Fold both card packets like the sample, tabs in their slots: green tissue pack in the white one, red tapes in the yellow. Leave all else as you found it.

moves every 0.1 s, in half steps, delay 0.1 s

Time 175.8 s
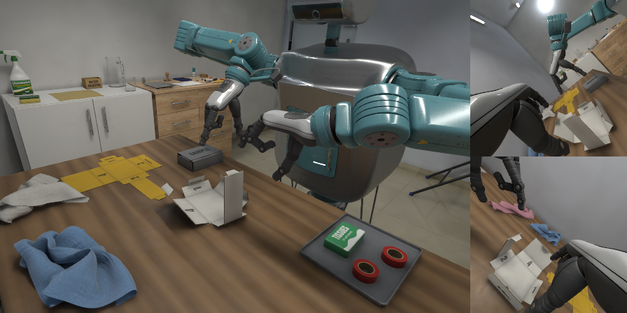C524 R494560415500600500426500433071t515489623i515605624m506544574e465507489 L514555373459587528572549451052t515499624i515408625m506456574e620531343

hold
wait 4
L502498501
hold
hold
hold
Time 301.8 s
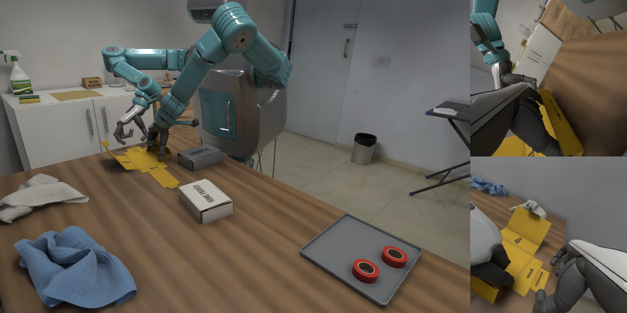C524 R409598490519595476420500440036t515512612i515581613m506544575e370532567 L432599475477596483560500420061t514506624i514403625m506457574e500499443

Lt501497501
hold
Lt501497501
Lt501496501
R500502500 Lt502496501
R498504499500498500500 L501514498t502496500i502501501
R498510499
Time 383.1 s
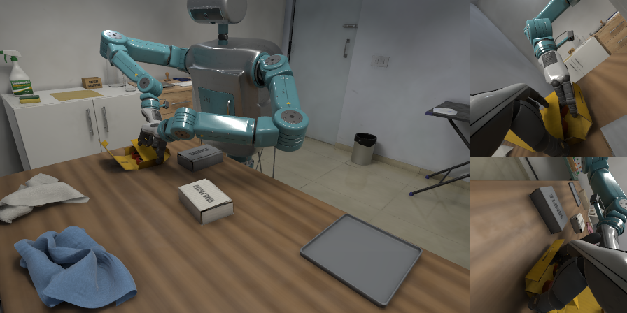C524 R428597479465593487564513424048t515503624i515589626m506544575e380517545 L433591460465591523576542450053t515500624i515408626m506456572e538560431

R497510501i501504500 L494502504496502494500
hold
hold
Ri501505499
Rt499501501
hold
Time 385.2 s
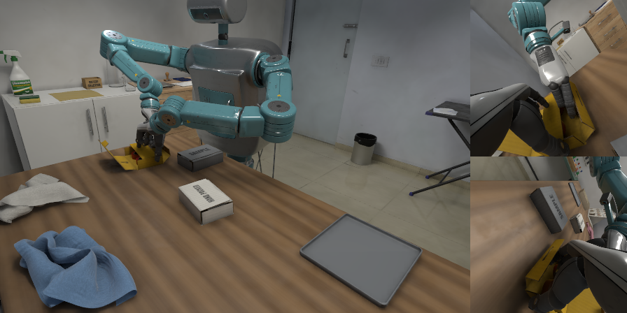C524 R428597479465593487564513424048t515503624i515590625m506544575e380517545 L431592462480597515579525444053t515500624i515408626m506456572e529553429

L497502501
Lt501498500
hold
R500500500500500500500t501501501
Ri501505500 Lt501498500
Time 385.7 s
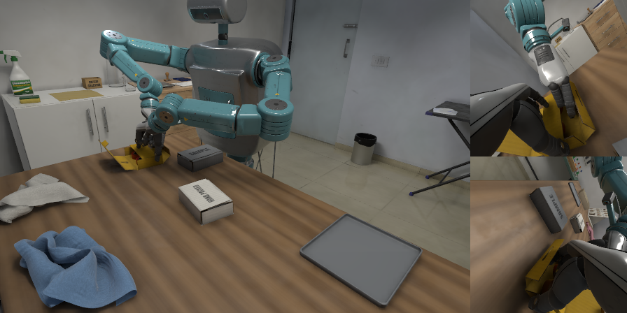C524 R428597479465593487564513424049t515503624i515590625m506544575e380517545 L431592463482598513580522444053t515500624i515408626m506456574e527552429

R501502498
Rt501501500i499499500 Lt500498500
hold
Ri499498500 L500500500498500499500
R497508501502502501500t501502500i499497500 L497502501496500494500t501498500
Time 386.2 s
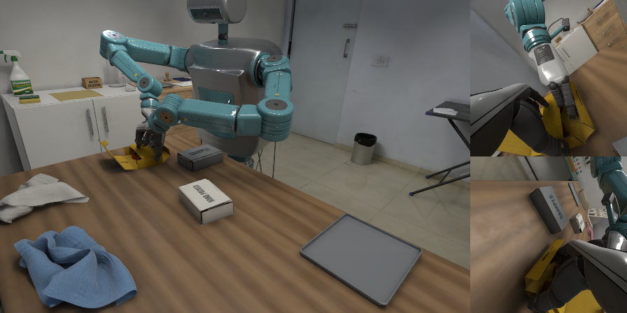C524 R428597478466593487564513424051t516503625i516594625m506544575e379517546 L431592462482598513580522444052t515499624i515407626m506456574e527552429

R497510501504502501500i499496500 L497504503495500491500
R497510501i500496500 L497504503494500493500
L497504501496500494500i500501500
Ri502497501
hold
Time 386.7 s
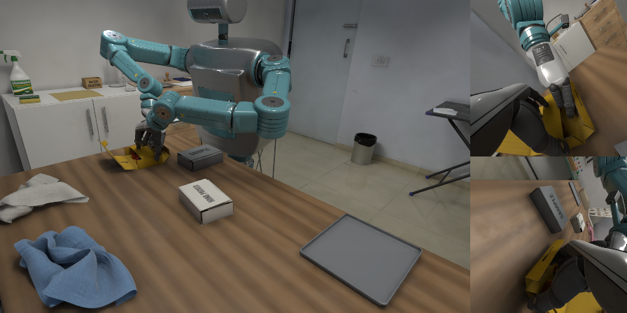C524 R428597478465593488563514424049t516503624i513590625m506544575e380517545 L431592463487599509580516443052t515499624i515407625m506456574e525551429

Ri503498501
Lt501498501
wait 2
R486486518 L514482492493504502500i500502500
R474462533i503498501 L527462485487506506500t501500500i500504500
R469440541t499500500i501499500 L539450489480510512500t499500500i500501500
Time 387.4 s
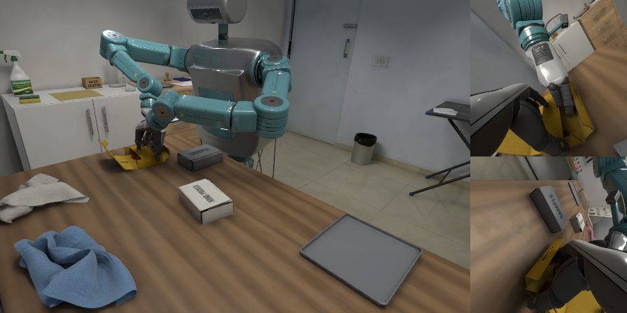C524 R427597480465593488563514424048t517504625i516590626m506544575e379516547 L432592462487599508580515442051t515498625i515408625m506456574e525550429

R468432543t498502500i499499500 L542456502475514514500t499500500i500501500m500500499
R472420534t498504500i498497500e497442568 L536474523473516515500t500497500i500502500m500501500
R479414520502502501500t499504500i499497500e507440552 L526494544470514516500
R482434497503512499500t500504500e512454524 L520506559470514516500
R481460477502524494500t500504500i500498500 L517510565473516515500t500502500i500501500
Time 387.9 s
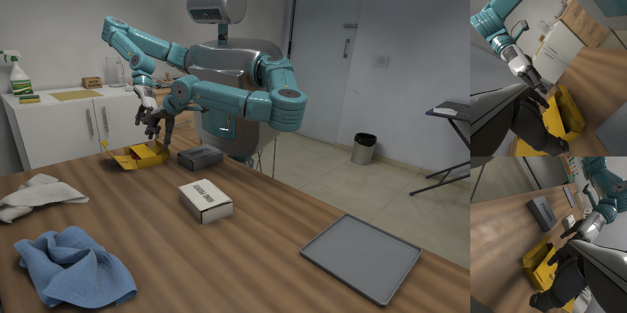C524 R419577489465593489563515424043t515507625i515586626m506544575e377503563 L440583465474596488571510430047t515496625i515411625m506457574e534545427

R475484465504532491500i500497500 L517514567473516515500t500502500m500499500
R472496461504536491500 L516514562474514516500i500499500
R472500461503536493500t500499500i500501500m500500499 L510506540483510511500t500500499i500498500
R474500462501536492500t500501500i500501500m500500498
R472500461501536492500t500499500m501500500 L500500500
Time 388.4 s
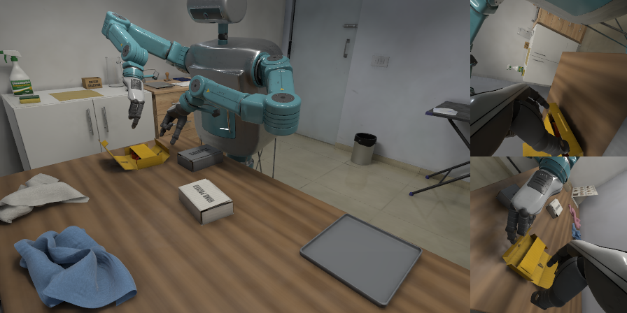C524 R413572481470595501541514410038t515511625i515583626m506544575e379500560 L444585479460587470561501421049t516497625i515411625m506456574e531548428

R470500460501536492500t500500499i500499500m501500500
R470500460504536491500t500500499m500500499e514496471
R472500461504536491500t501500500
R472500461501536492500t500501500
R472500463501536492500i500501500m500500501
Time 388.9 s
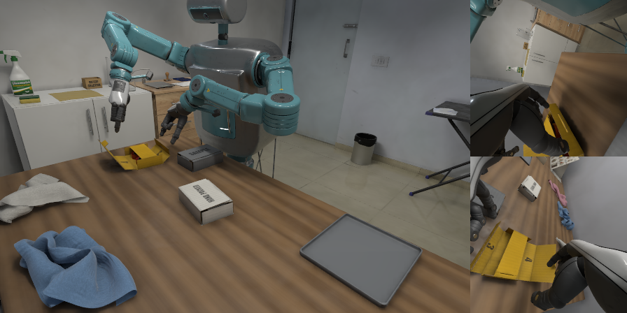C524 R406572471480597512510514401038t515511624i515584626m506544573e382500552 L444585479460587470561501420049t516497624i515410625m506456574e531548428

R472500463501536492500t500502500m500500501
R472500463503536493500m501500500
R472500463503536493500m500500499
R472500463501536492500
R472502463501536492500
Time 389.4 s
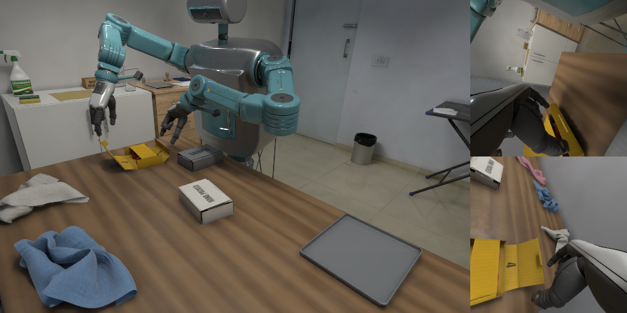C524 R399572462493598519478517404037t515512624i515584626m507544573e386503544 L444585479460587470561501420049t516497624i515410625m506456574e531548428

R470500462501536492500e521510463
R472502463504536491500e523514464
R472502463504536491500e525516465
R475506466501534492500
R475512471500534494500
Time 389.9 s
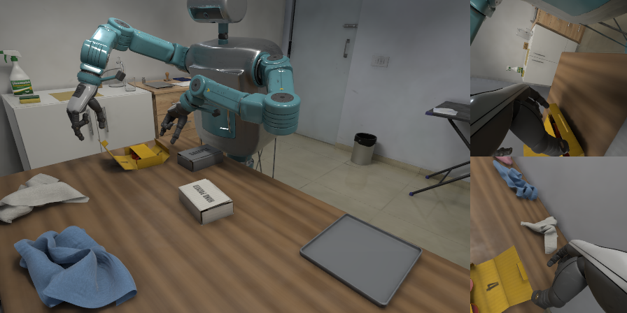C524 R392572452509597521449523417037t515512624i515584626m506544573e391507534 L444585479460586470561501420049t516497624i515410625m506456574e531548428

R478532474502528494500
R482556476501520496500
R489582485501510498500t500499500
R496592494t500498500m500500501e503544486
R500564500t500497500m500500502e500526494
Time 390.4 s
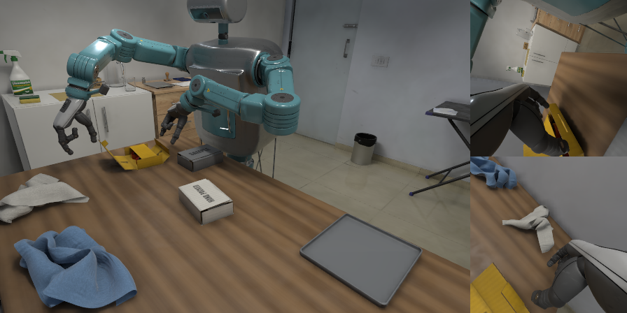C524 R387584445518596520434527430037t515512624i515584626m506544573e395517525 L444585479460587470561501420049t516497624i515410625m506456574e531548428

hold
hold
hold
hold
R497498501 L500520500
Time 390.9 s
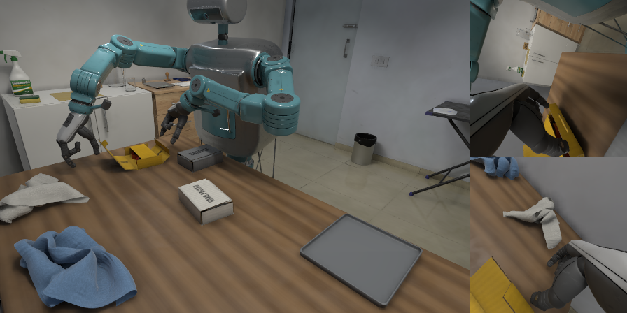C524 R387592445518596520434526430039t515510624i515584626m506544574e396521525 L444585480460586470561501420049t516497624i515410625m506456574e531548428

R497498503 L500538500
R497498503 L500546500e506520507
L498542499
R500500500 L494526498
R504500501 L490512494
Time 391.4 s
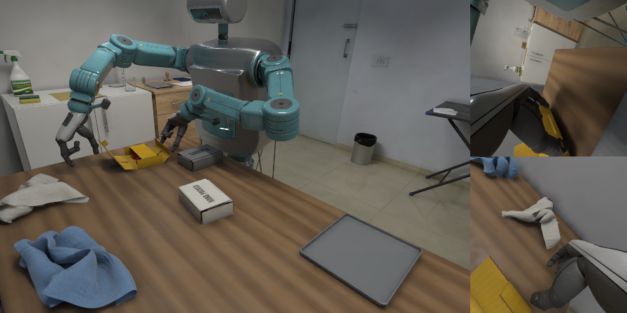C524 R387591446518596520434526430039t515510624i515584626m506544574e395520525 L443593479460587470561501420049t516497624i515410625m506456574e532552429

R515490510505500493500 L492502493
R530480522511500487500 L497498497
R538474528516500487500 L498496499
R538476528516498487500 L494494498
R540480529513498488500 L493492495
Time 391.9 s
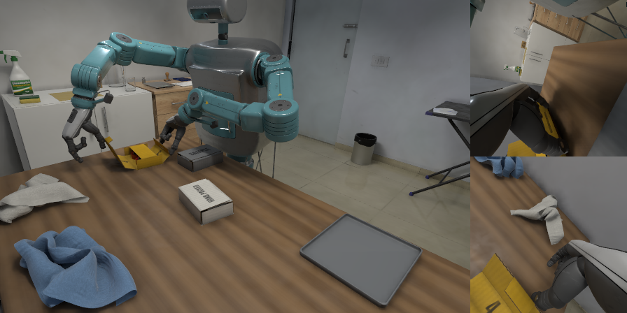C524 R392588450524594526436535432039t515510624i515584626m506544574e395518526 L442595478460587470561501420049t516497624i515410625m506456574e532552429

R543486532513498488500 L493492495
R551496539517498485500 L493492495
R559510542520498482500e499496504 L493494495
R552520538520498482500 L491496494
R540524529521496480500 L492496493
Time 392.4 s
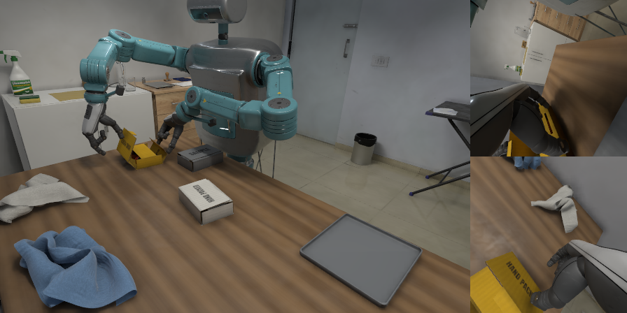C524 R405586460535585539443552437039t515510624i515584626m506544574e393516528 L440593477460587470561501420049t516497624i515410625m506456574e530551429

R531522521524494477500 L492498493t499500501
R525516514526494478500t500499501 L492500493i499499500
R515508510513496490500 L492502493
R512504509499500502500 L491502494
R507500509493502508500t500502500i500501500m500500499 L493502495
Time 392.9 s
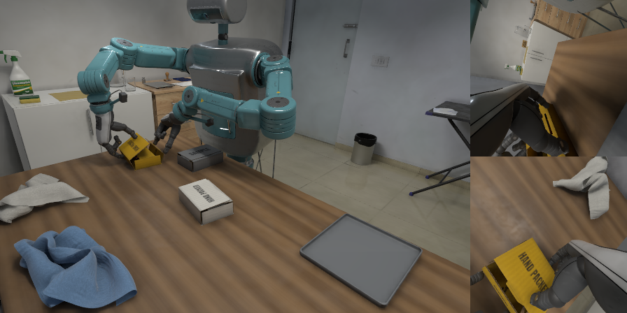C524 R414590466545570555455571446041t515508625i515585626m506544574e396522524 L438592475459587470560501420050t515497625i515410625m506456574e529550429

R508502507493502506500
Rm500500498 Lt500501500i500501500m500500499
R502502501497500501500i500499500 Li501501500
Lm500500499
R500500500 Lm500500499
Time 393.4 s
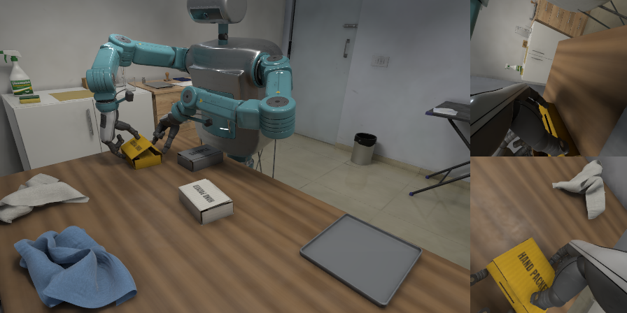C524 R415590467543575551452567443041t515510625i515587626m506544573e394520526 L437592475459586471560501420050t515498625i514410625m506456574e529550429

hold
R499502502499502502500
R503502503494502504500 L499502497
R505504504490502509500 L497502497
R505504504487502510500 L493502495
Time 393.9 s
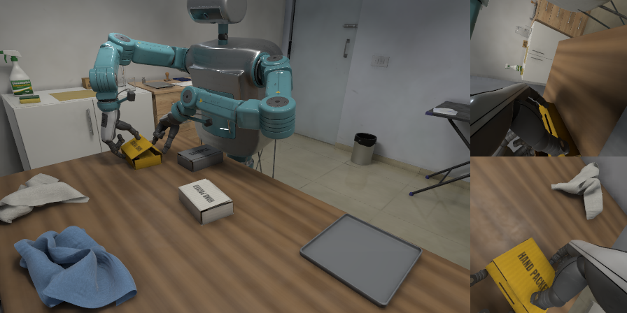C524 R415590467541577548449563442041t515510625i515587626m506544572e393519527 L437592475459586471560502420050t515498625i515410625m506456573e529550429

R505504504490502509500
L497504497
hold
hold
hold
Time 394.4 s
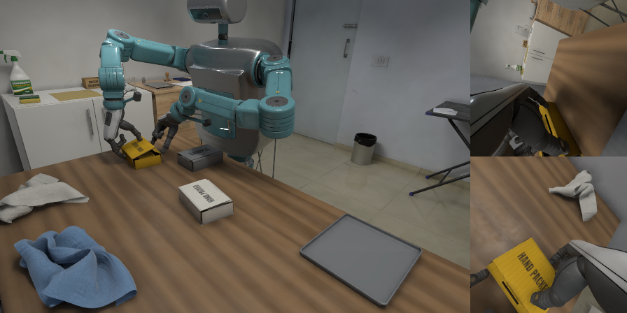C524 R416591467538582543446557439040t515510625i515587626m506544572e391516530 L436592474459586471560502420050t515498625i515410625m506456573e529550429

R502502501497500503500 L499504497
R501504503493500506500e500484504 L497504497
R501504503491502507500
R502504501 L499504497
R502504501497500503500 L499504497
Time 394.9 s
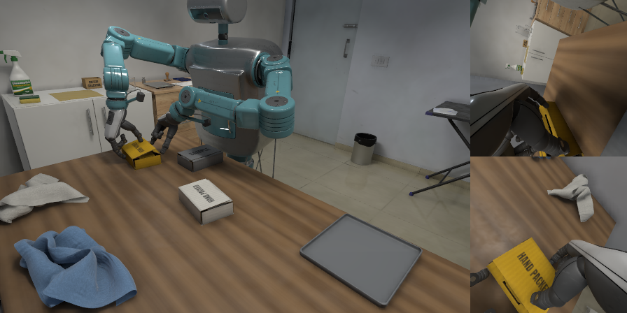C524 R416591468535585539443552437040t515510625i515587626m506544572e391514531 L436592474459586471560502420050t515498625i515410625m506456573e529550429

R502504501497500503500 L497504497
R502502501497500503500
R502500501497500503500
R503502503496500505500 L499504497
R503502503496500505500e493504506
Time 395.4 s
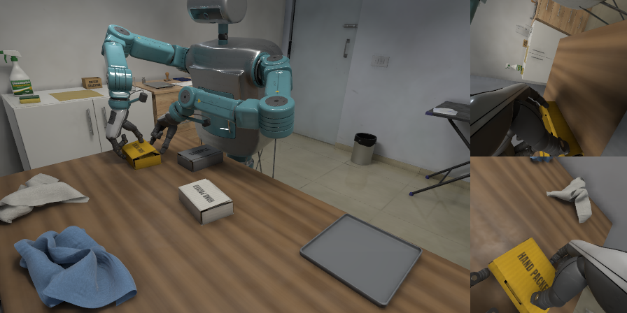C524 R416592468532587537441549435040t515510625i515587626m506544572e391512531 L436592474459586471560502420050t515498625i515410625m506456573e528550429

R502504501497500503500e491512505
R502504501497500503500e491512505
Re497504501
R500502500
hold
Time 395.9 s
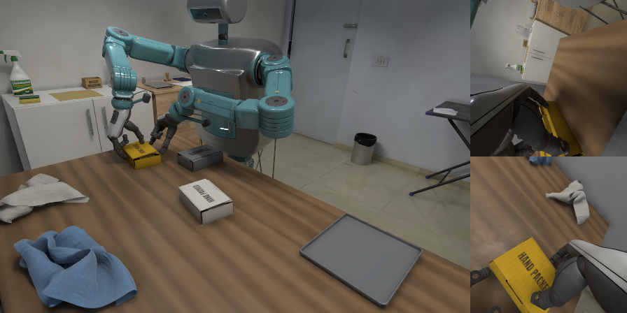C524 R417592468530589534440545434040t515510625i515587626m506544572e390514532 L436592474459586471561502420051t515498625i515409625m506456573e528550429

hold
R502502501497502501500
R502504501494502504500 L499504497
R502506501494500504500
R502506501496500505500
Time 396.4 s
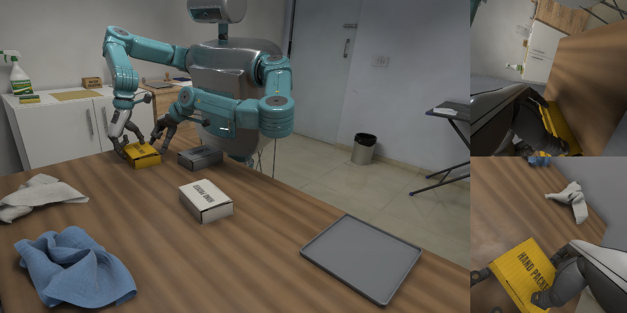C524 R417593468529590532439543433040t515510625i515587626m506544572e390513533 L436592473459586471560502420051t515498625i515409625m506456573e528550429

R502506501497500503500
R502506501497500503500
R499508502
R501510503499500502500
hold
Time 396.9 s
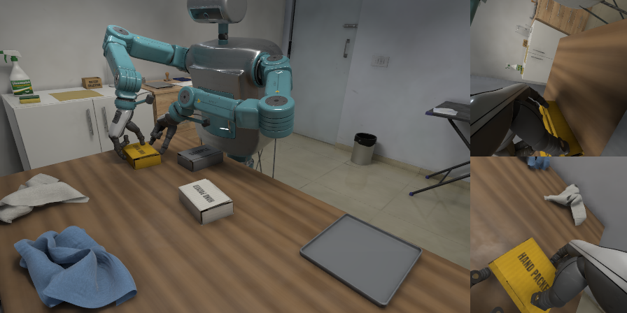C524 R417593468527592529438540432041t514509625i515586626m506544572e390513533 L436592473459586471560502420051t515498625i515409625m506456573e528550429

hold
hold
hold
R490494503 L509486499
R479476505 L518468498
R470454516 L520446493i500501500
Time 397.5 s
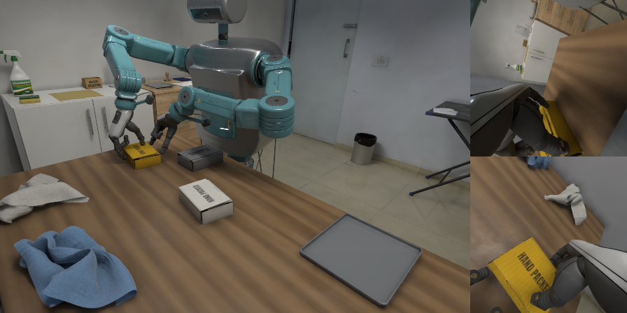C524 R416593468527592530438540433040t515510625i515586626m506544572e389513533 L436591473459587471561501420050t515498625i515410625m506456573e529549428

R467440530 L521434485
R471446530t500499500i500498500m500500502e484466541 L517440485t500501500i500499500m500500502e515474495
R483472515i501500500m500500501 L509468493i500501500m500500501e510476495
Ri500501500 Li500501500m500501500
Rt500500499i500501500m500500499 Lm500500499
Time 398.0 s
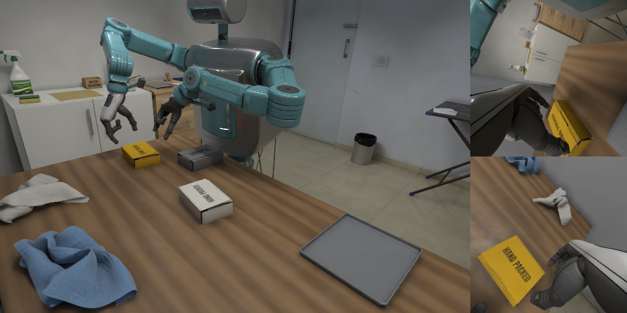C524 R409582474526592529438539432040t515510625i515585626m506544574e385506542 L441578471460586470560501420051t515499625i515410625m506456574e533542427

Lm500500499
R497496503 L501494498m500500499
R489480513i500499500m500500501 L507476494
R484466519t500501501i500500499 L511462489
R490474515m500500501 L509472493
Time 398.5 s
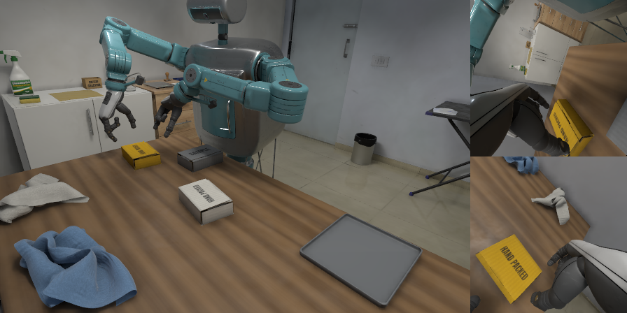C524 R408579475526592529438539432040t515510624i515586626m506544573e385505543 L442574470460587470561501420050t515499625i515411625m506457573e534540426

R497492507500500500500i500499500 L503490497
Rt500499500
hold
hold
hold
